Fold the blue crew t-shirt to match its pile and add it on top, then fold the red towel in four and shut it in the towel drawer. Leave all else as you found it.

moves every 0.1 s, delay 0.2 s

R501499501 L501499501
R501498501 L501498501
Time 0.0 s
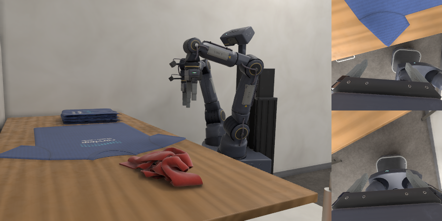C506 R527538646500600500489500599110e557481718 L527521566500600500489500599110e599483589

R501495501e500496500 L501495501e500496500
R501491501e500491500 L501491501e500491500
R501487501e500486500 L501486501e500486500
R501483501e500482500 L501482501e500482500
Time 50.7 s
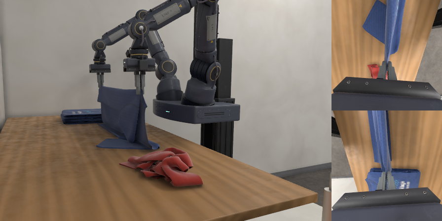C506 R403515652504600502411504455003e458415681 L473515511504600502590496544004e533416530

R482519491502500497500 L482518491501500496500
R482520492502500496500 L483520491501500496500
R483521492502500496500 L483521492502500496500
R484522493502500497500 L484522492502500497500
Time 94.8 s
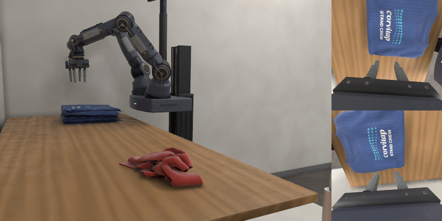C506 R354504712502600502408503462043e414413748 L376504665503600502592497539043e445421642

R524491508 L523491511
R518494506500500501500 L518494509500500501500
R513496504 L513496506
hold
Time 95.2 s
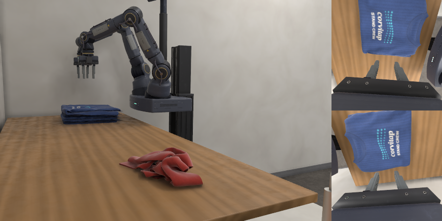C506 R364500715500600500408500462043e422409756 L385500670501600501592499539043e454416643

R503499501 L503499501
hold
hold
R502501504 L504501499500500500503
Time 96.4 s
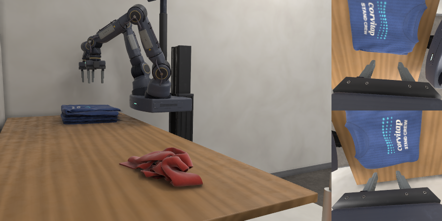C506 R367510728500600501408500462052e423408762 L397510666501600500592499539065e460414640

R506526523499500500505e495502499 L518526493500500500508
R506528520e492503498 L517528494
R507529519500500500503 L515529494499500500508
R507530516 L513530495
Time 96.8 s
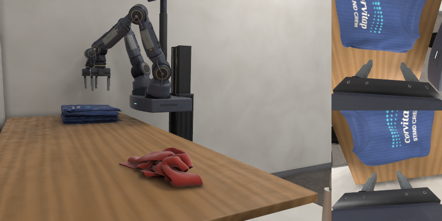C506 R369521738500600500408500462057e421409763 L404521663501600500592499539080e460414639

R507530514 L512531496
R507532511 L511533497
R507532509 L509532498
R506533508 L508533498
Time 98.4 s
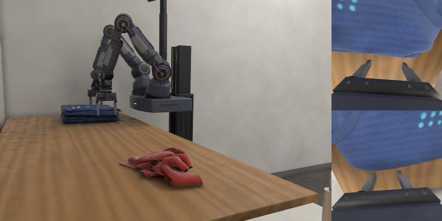C506 R375554747500600500408500462060e400421755 L411554661501600499592500539088e441425641

R503499495 L499500504
R504500494 L499499505
R504500493 L498499506
R504499492 L498499506
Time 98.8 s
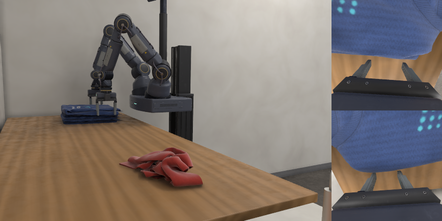C506 R375554745500600500408500462060e400421754 L410554662501600499592500539088e440426642

R505499492 L498500507
R505499492 L499500506
R505499492 L499500506
R504499492 L499499506
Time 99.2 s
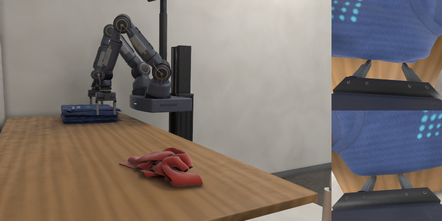C506 R377554742500600500408500462060e401421752 L409554665501600499592500539088e439426644

R504500492 L498499507
R504500492 L498500507
R505499492 L498500506
R504499492 L499499505
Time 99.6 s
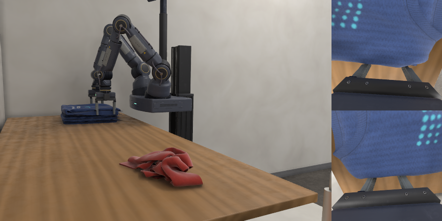C506 R378554739500600500408501462060e402421749 L408554668501600499592500539088e438426645

R504500492 L498499505
R504500492499500500500 L498500506
R504500492 L497500507
R504501492
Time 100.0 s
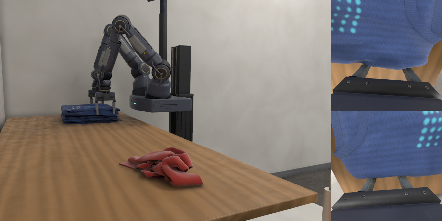C506 R379553738500600502408501460060e402421747 L408554668502600498593499538088e437426646

R504501492
hold
hold
R502501497 L499499503503498503500
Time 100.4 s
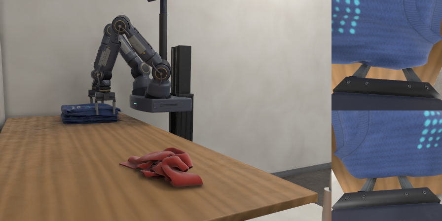C506 R379553738500600502409501460060e403421746 L408554668502600497593499537088e437426647

R499500501496503500500 L501499499504497503497
R496498507 L503497492504496504500
R493495511496503500500 L503492487503497503490
R490484507e507492516 L500481488502498502490
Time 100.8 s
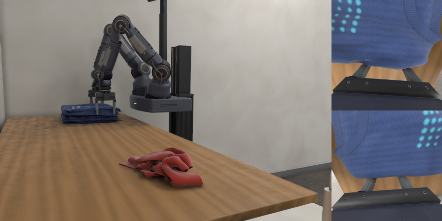C506 R378553739500600500408500461060e402421750 L408553667500600500592500539088e439426644

R488473499 L496472493
R488467494 L495468496
R488466493 L494467497
R488466493 L494467497
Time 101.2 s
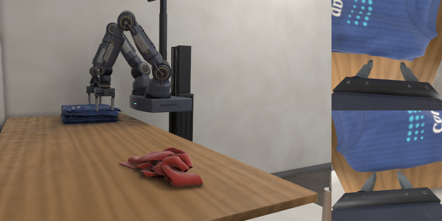C506 R373544739500600498407499463060e407416755 L407544663498600502591501540078e448421639

R489467493 L493467497500500500497
R489466492 L493467497
R491466491500500500503 L492466497
R493467488 L491467498
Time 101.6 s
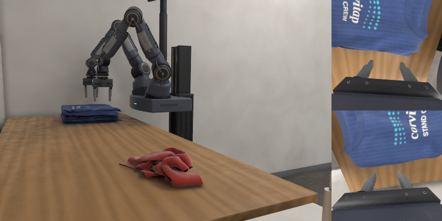C506 R368530736500600498407499463060e414412759 L404530662498600502591501540075e457417637

R495468485 L490468499500500500496
R496469483 L490469500
R498469482500500500504 L489469501
R499469480 L489469502
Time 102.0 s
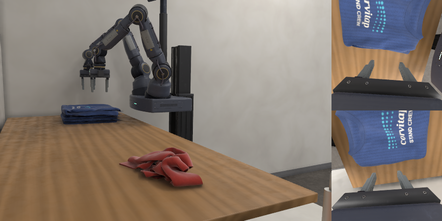C506 R365517731500600498407499463063e419410761 L400517661498600502591501540071e462414637

R500470479e509497495 L489470502500500500496
R502471478 L489471502
R503472477 L489472503
R503476480 L490476503
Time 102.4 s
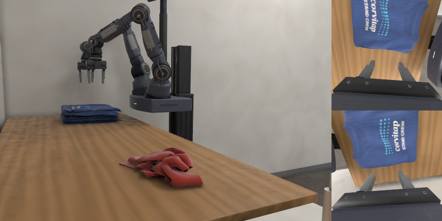C506 R365505722500600498407499463064e423408760 L395504662498600502591501541067e464413638

R503480483 L491480503
R503485487 L494486502
R502490491 L496490502
R502495496 L499494501
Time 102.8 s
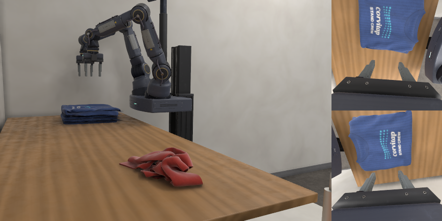C506 R366496715500600498407499463064e425408759 L391496663498600502591501541067e463413639

hold
R501499500
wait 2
B500503500
B500508500
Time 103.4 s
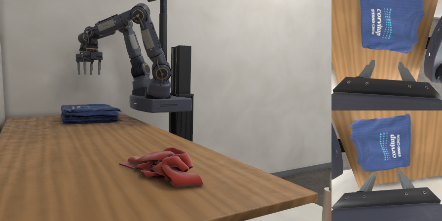C506 R366495713500600498407500463064e425408758 L390495663498600502591501541067e463413639

B499514500
B499520501
B499525501
B498532501
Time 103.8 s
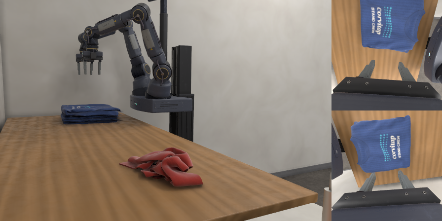C506 R367495710501600498407500463064e427408754 L392495660498600502591501541067e466413635

B498537501
B498543502
B498547502
B497553502
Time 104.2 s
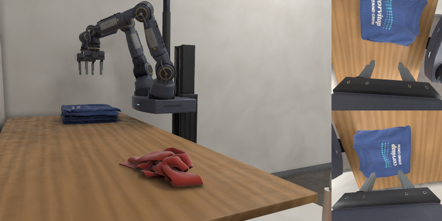C506 R373495698500600498407499462064e433408740 L398495647498600502591501541067e472413621

B497557502
B497560503
B496564503
B496567503
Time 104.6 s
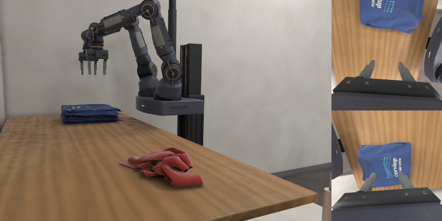C506 R383495677500600498408500462064e443408719 L408495627498600502591501541067e483413600

B496570502
B496572502
B496576503
B496578503
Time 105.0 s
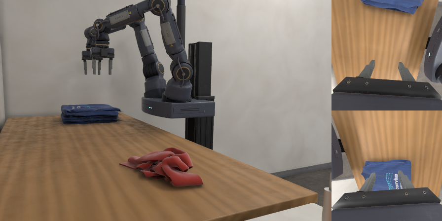C506 R395495651500600498408500461064e455408694 L421495601498600502591501542067e496413575

B496579503
B496580503
B496580503
B496578503
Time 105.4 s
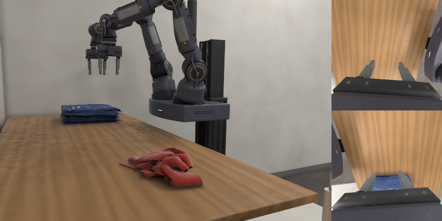C506 R410495622501600498408500460064e469408664 L436495572498600502590501543067e511413546

B496577503
B496577503
B496574503
B496575503
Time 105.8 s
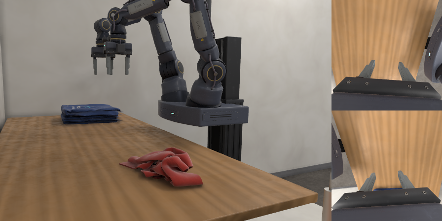C506 R425495592500600498409500460064e483408636 L451495542498600502590501544067e526413518

B496570503
B496568502
B496564502
B497561502
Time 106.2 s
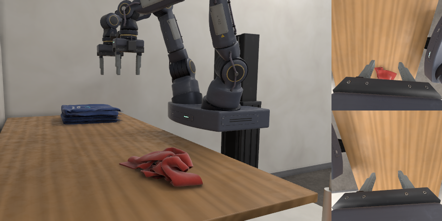C506 R439495564500600498409500459064e497408609 L466495515498600502590501544067e541413492

B497557503
B497553502
B498548502
B498543501
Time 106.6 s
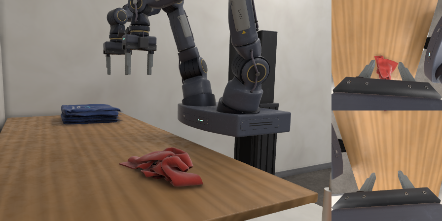C506 R450495542501600498409500458064e508408588 L477495493498600502589501545067e553413471

B498537502
B498532501
B499527501
B499521501
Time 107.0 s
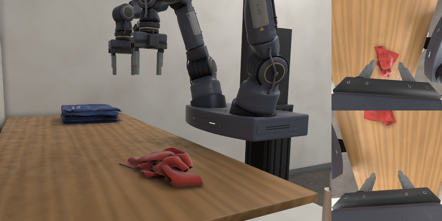C506 R459495527500600498409500458064e515408574 L486495478498600502589501545067e561413457

B499514501
B500508500
hold
hold
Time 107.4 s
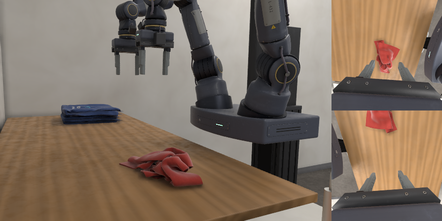C506 R463495520500600498409500458064e518408568 L490495471498600502589501546067e564413451

hold
hold
hold
hold
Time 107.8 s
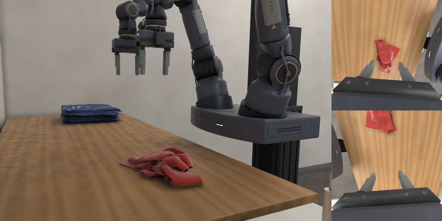C506 R462495520501600498409500458064e518408568 L490495471498600502589501546067e564413451

R500499497500498500500 L502500500500498500500
R500500494500495500500 L504500500500497500497
R500500489500492500500 L506500500500495500500
R499500486500490500500 L507501500500493500500
R498501482500487501500 L508503500500491500500
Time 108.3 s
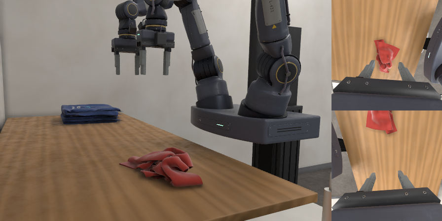C506 R462495518501600498411500454064e517408566 L490495471498600502588501548067e565413451

R498503480500485501500 L509504500500489500500
R498504479500484500500 L510505500500488499500
R498505478500484500497 L510507500500488499500
R499506479500484501500 L509509501500489500497
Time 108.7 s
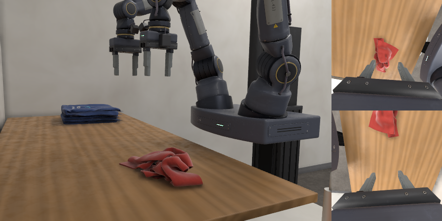C506 R461496510501600498422499438064e514410561 L493496471498600502580501560064e567412452

R499507479500483501500 L509510501499489500500
R500508480500483500500 L509510501499489500500
R499509481500484500500 L509511501500488499497
R500510481500484501500 L509512501500488499500
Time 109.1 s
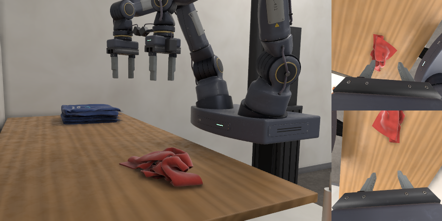C506 R460499502501600499438500421061e510413555 L497500471498600501570501572061e568411452

R501510481500484501500 L509513501500488500500
R501511483500484500500 L508514501500489500500
R501512483500484500497 L508515501500489500500
R501513483499484500500 L507516502500489499500
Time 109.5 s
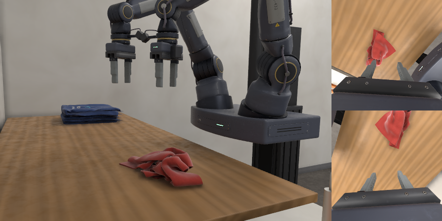C506 R460503494501600500458500409061e507416549 L500506471499600501556500583060e568411453

R502513484499484501500 L507516503500489500497
R503514485500483501500 L507517502500488500500
R504515485500483501500e495510485 L508517502500488500496
R504515485500484500500e495510485 L507518502500488499500
